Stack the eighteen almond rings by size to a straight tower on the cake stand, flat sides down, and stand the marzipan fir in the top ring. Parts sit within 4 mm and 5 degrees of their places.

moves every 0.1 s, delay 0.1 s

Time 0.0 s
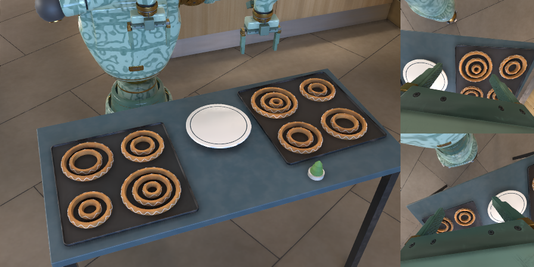C544 R455710578500600500598500520110e387660554 L551725596500600500598500520110e567695661

hold
B501501501
B504502502
R500500500 L500500500 B508504505
B512506508
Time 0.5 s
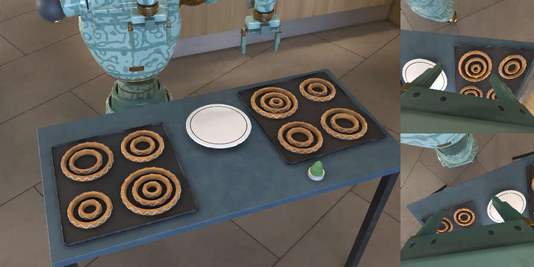C544 R456710578500600500598500520110e388660554 L552725595500600500598500520110e567695661

B516508509
B519510511
B522511513
B524512514
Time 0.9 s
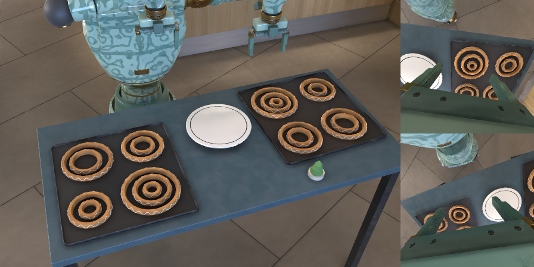C544 R464710572500600500597500523110e395660547 L559725593500600500597500523110e572694659

B525513515
B526514516
B526514516
B525513515
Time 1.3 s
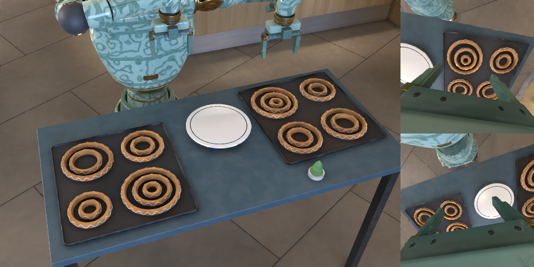C544 R476710564500600500596500528110e408660536 L570725589500600500596500528110e579694656

B523512514
R499499501 B522511513
B519510511
B516508509
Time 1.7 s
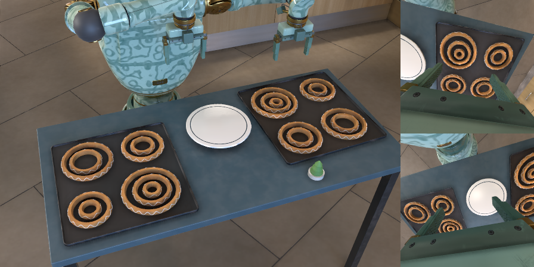C544 R486710558500600500595500532110e421660526 L580725587500600500595500532110e586694654

B512506507
B508504505
hold
hold
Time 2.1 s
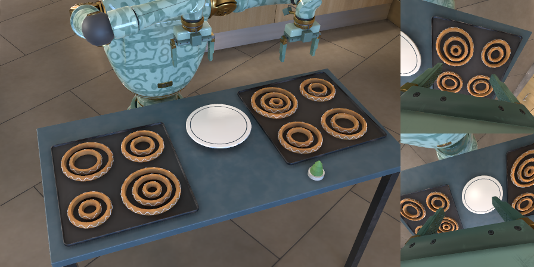C544 R492710555500600500594500533110e427660521 L584725585500600500594500533110e590694653

hold
R497499497500508500492 L498499499500506500492
R495499493500517500500 L496499497500512500500
R492499488500525500492 L492499496500518500492
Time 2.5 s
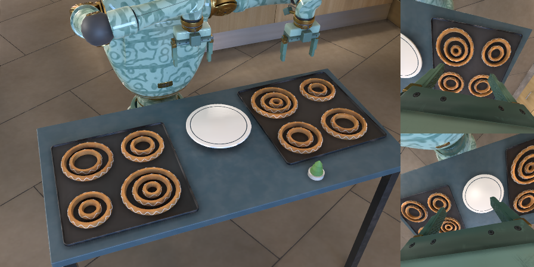C544 R491710554500600500597500525102e427660521 L584725585500600500596500528102e591694652

R488499484500531500500 L489500494500522500500
R484502479500533500492 L486503492500524500492
R482504475500534500500 L484506491500525500500
R481506473500534500492 L484509490500525500492
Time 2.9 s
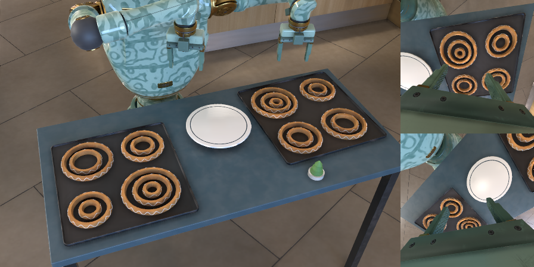C544 R485711546500600500598500480086e420662518 L579726582500600501600500494086e591691650

R481507473500534500500 L486511491500524500500
R481509474500534500492e475515492 L486513492499524500492
R482511475499533500500 L487513492499525500500
R482512475499533501492 L488514493500525500492
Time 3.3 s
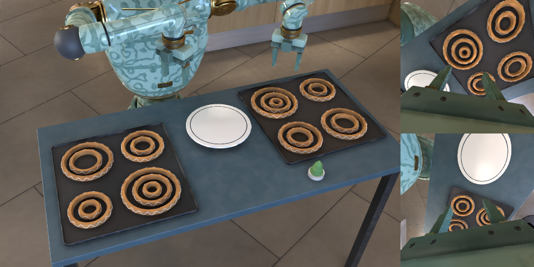C544 R477714534501600500575500434070e409667515 L572731578501600500591500458070e592687646

R483513475500534501500 L488515493500524500500
R483515476500534500492 L489515493500524501492
R483516476500534500500 L489516493500525501500
R483516477500533500492 L489516494499525500492
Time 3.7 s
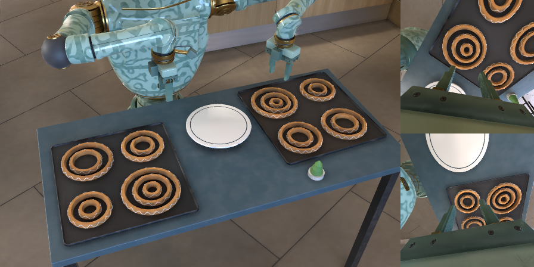C544 R469721523500600500532500405054e399673513 L568738574500600501569501428054e593683642

R484517477499533500500 L490516495499524500500
R484517478499534500492 L491517494499524500492
R484518478500534500500 L491517494500524500500
R485519478500533500492 L491517495500524500492e502500487
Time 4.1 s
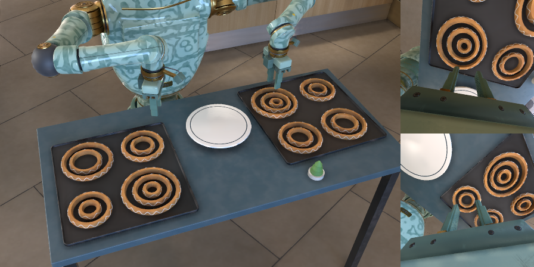C544 R462728513501600500481500402038e391679512 L563746572501600500538500407038e594681637

R485520478500533500500 L492517495500524501500e502502489
R485520479500534500494 L492518495499525501494e502502487
R485521479499534500500 L492518495499525500500e502500487
R486522480499533500500e493510502 L493518496499524500500e500502487
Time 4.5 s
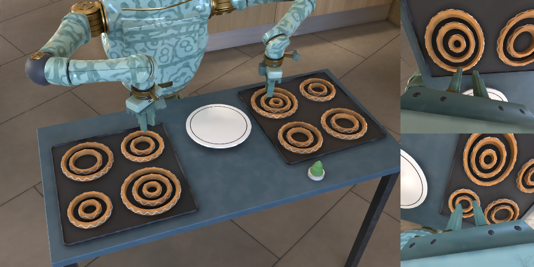C544 R456738503501600500436501423024e385687513 L560754569500600500501500400024e594680631

R486522481500534500500e491520503 L494518496500524500500e500500486
R486522481500534500500 L494518497500524500500e499498485
R486525481500534500500 L494517497499524500500e499495486
R487525482500534500500 L496514498499525500500e498495488
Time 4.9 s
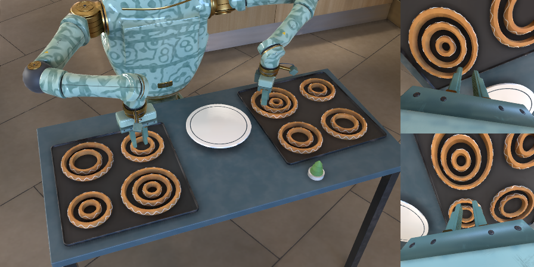C544 R450748495501600500406500465024e380695514 L557762568501600501465501406024e594680624

R488525483500534500500 L498510498500524500500
R489524484500533500500 L498506499500518500500
R490524486500533500500 L499503500500512500500
R492521489499534500500
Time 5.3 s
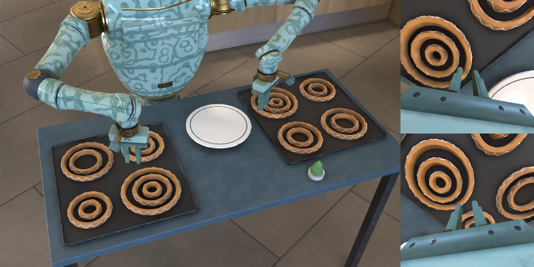C544 R444759487501600501401501515024e378704516 L556766567501600500438501422024e593679619

R495516493499532501500
R497510496500525501500
R498505498500517500500 L500500500
R499502499
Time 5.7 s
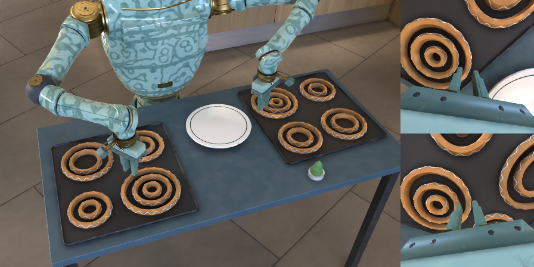C544 R442765484500600500416500555024e378709517 L556766567501600500436501423024e593679619

R500501500500502500500
hold
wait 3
L500499501
R499498501
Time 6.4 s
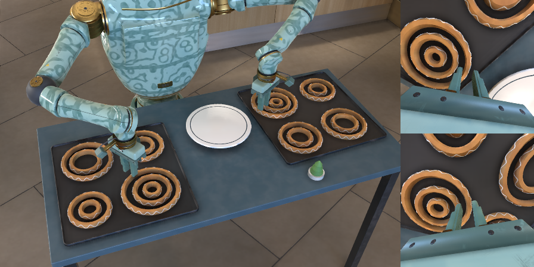C544 R442766484500600500419500558024e378710517 L556766567501600500436501423024e593679619

hold
hold
hold
R498505498500497500500 L500500501500501500500
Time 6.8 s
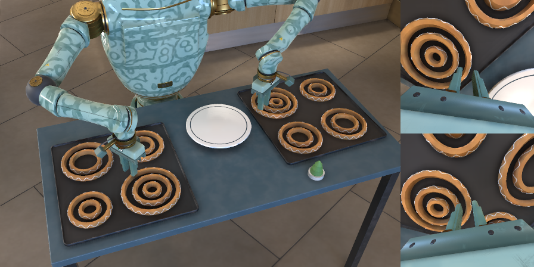C544 R442765484500600500419500558024e378710517 L556766567501600500436501423024e593679619

R497511497499494500500
R497514497499494500500
R497514498500496500500 L499499500
R498512499500498500500
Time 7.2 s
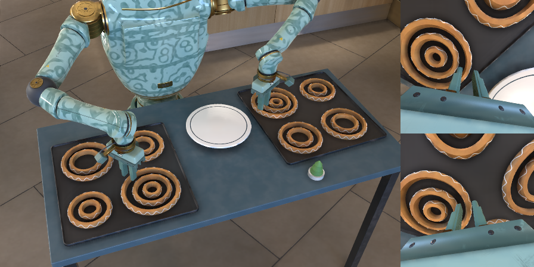C544 R441770483500600499415500552024e378712518 L556766567501600500435501424024e593679619

R499510500
R500505500
R500502501
R500501501
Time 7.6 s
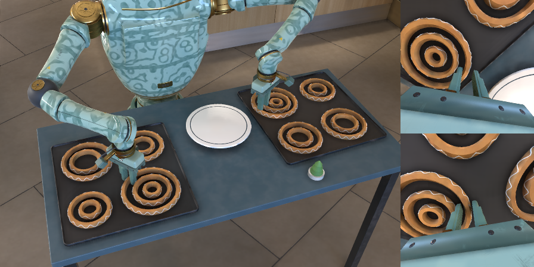C544 R441774483500600500414500551024e378714518 L556766567501600500435501424024e593679619

R500500500500500500492
hold
R500499501500500500493
hold
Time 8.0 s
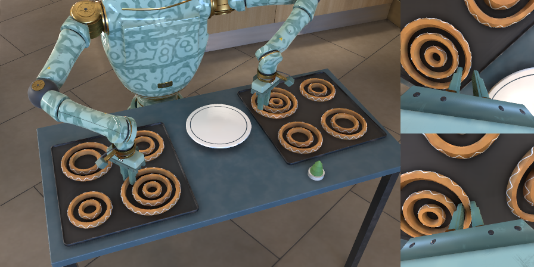C544 R441774483500600500414500551014e378714518 L556766567501600500435501424024e593679619

hold
R500499500500500500494
R500496500
R500491500
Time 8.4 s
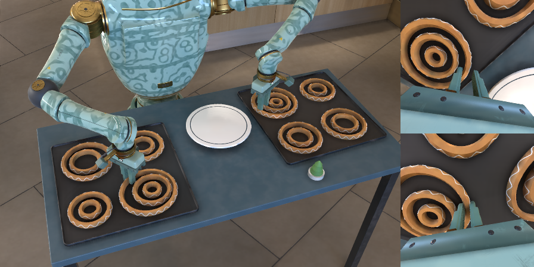C544 R441774483500600500414500551013e378714518 L556766567501600500435501424024e593679619

R501483502
R503475506
R511474515
R522479528
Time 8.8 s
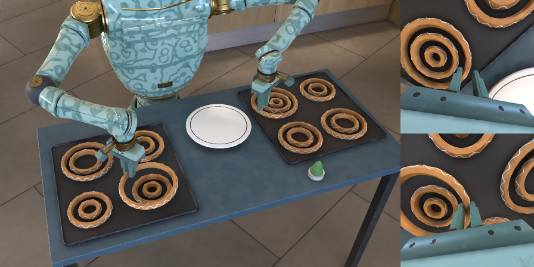C544 R442766484500600499414500552013e377711518 L556766567501600500435501424024e593679619

R529485538
R531489540
R532493542
R532495542
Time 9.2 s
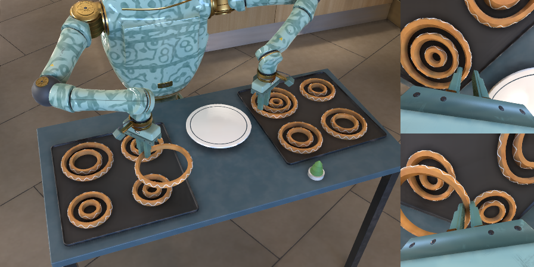C544 R455760500500600499414500552013e383709516 L556766567501600500435501424024e593679619

R532496541
R532497541e531502497
R531498541e533501498
R531499542e536503500
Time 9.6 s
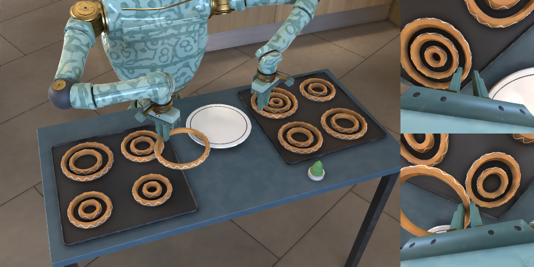C544 R469759518500600499414500552013e395711514 L556766567501600500435501424024e593679619

R531500542e538500501
R532501541e540500503
R532502540e541499505
R530503539e540498507
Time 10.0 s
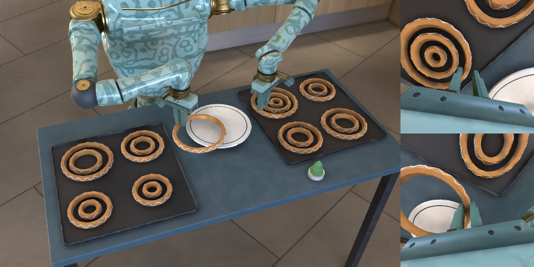C544 R483760536499600499414500552013e412711514 L556766567501600500435501424024e593679619

R526502535
R521502528
R515502519
R509501511
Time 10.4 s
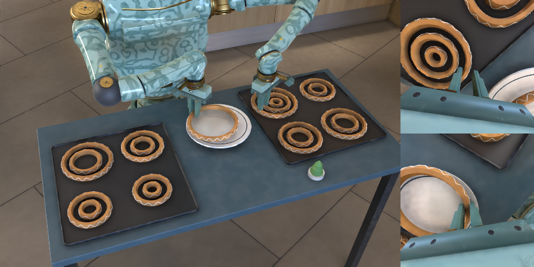C544 R493761550500600500414500551013e428711518 L556766567501600500435501424024e593679619

R504500506e505497502
hold
hold
hold
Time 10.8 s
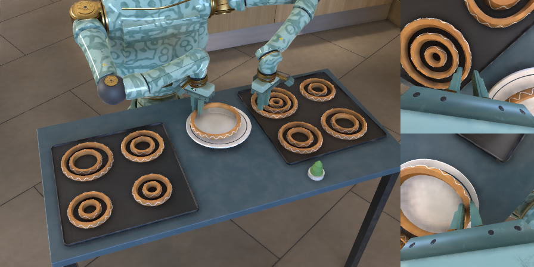C544 R495761552500600500414500552013e431711519 L556766567501600500435501424024e593679619

hold
R502502502
R505504504500500499500
R505506504501500499500
R503506503
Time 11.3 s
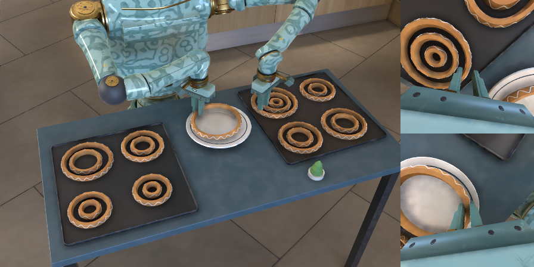C544 R496763553500600500414500551013e432712520 L556766567501600500435501424024e593679619

R501505502
R501503501
R500501500
R500500500500500500515
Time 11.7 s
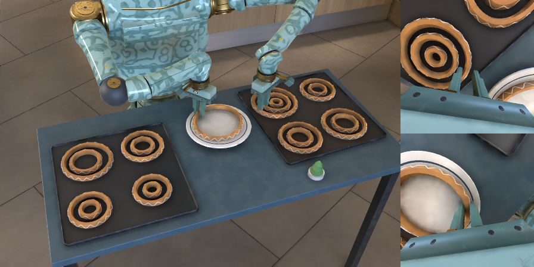C544 R497765554501600501414500551013e432713521 L556766567501600500435501424024e593679619

hold
hold
hold
R499499500 L500499501
R499494500 L503498505499498500500
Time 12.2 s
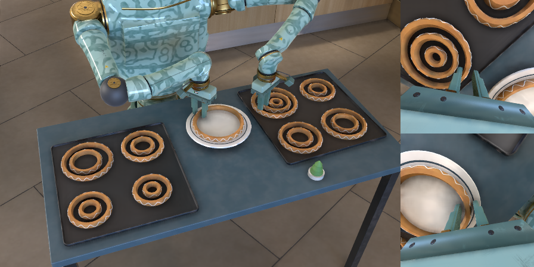C544 R497765553501600501414500551028e432713521 L556766567501600500435501424024e593679619

R499488500 L507496511499495500500
R497480499500503500500 L511495520500493501500
R490477496500507500500 L515494528500492501500
R475483489500510500500 L521494536500491500500
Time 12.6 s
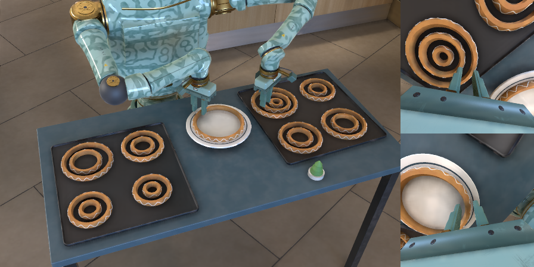C544 R496760553501600501415500553028e432711520 L559765572500600500440500420024e594681628

R460491483500512500496 L524495542500491500500
R453497480500513500500 L524498543500491500500e475553573
R451500480500514501500 L523502541500491500500e468544559
R451501481500514501500 L521506535501491499500
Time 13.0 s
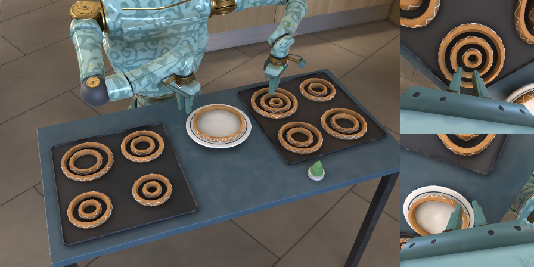C544 R482755546502600501426501567024e416709515 L569763588499600498452498412024e588701659

R450501481500514501500 L516508526501491500500
R450503481500514501500 L510507517501493500500
R450503482500514501500 L505505509501496499500
R450504483500514501500 L502503504501498499500
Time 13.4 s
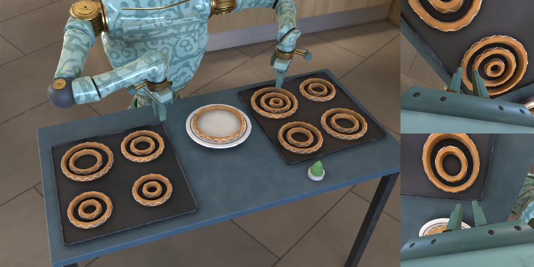C544 R460756538502600500441501581024e392710514 L575766600499600499463498407024e577711673

R450505483500514501500
R450506484500514502500
R450506484500514501500
R451507485500514501500
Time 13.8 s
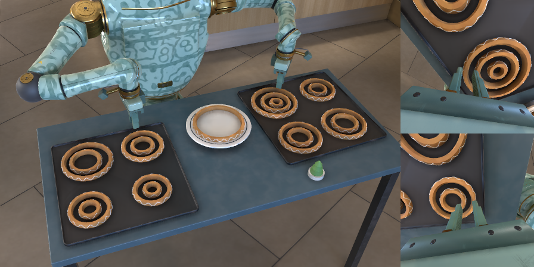C544 R439758531501600500460500591024e367709522 L576767601499600499465499406024e577711674

R451508486500514501500
R453509488500513501500
R455510489500514501500
R463510492500514501500
